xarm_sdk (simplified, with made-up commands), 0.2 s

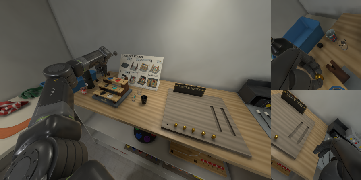R 400 -300 234, 9 2 -100, 96 26 9, 72, tips 15 3 125, 24 90 126, 6 90 125, -10 40 66, -21 39 59. L 484 704 162, 2 1 -100, -9 -100 -1, 6, tips 15 -37 124, 23 -58 125, 6 -57 125, -10 -43 56, -22 -42 51. Base. Head 37 34. Camera 85 54 511, 63 50 -60, 60 -80 -3
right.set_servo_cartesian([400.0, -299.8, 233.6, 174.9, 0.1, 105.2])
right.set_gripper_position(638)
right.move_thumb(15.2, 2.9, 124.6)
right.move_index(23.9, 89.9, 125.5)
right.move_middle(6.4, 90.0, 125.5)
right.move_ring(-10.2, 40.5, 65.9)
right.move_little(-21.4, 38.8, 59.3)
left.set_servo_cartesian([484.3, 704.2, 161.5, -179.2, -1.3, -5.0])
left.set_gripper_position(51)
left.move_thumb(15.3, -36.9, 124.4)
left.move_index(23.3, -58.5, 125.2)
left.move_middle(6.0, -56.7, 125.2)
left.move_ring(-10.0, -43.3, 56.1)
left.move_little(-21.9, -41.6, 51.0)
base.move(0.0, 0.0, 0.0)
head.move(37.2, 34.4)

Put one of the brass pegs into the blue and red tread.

right.set_servo_cartesian([399.8, -299.7, 233.7, 174.9, -0.1, 105.2])
right.move_thumb(15.3, 2.9, 124.6)
right.move_index(23.8, 90.1, 125.5)
right.move_middle(6.3, 90.2, 125.5)
right.move_ring(-10.3, 40.6, 65.2)
right.move_little(-21.6, 38.7, 58.7)
left.set_servo_cartesian([484.3, 704.1, 161.7, -179.1, -1.3, -5.0])
left.set_gripper_position(0)
left.move_thumb(17.5, -51.1, 119.4)
left.move_index(21.5, -48.9, 121.6)
left.move_middle(5.6, -51.1, 122.2)
left.move_ring(-10.2, -43.1, 55.8)
left.move_little(-21.3, -40.8, 51.7)
base.move(-0.1, 0.1, 0.0)
